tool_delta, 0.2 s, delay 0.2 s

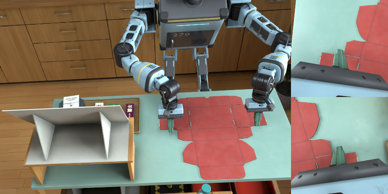R 47 1156 906, 0 95 -31, -100 0 -1, 0. L 438 1144 914, 0 95 -30, -100 0 -2, 0. Base. Camera 1184, -4 72 70, 100 6 0

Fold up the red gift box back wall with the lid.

R500500500500500500501 L499499510500501500501 B500500500
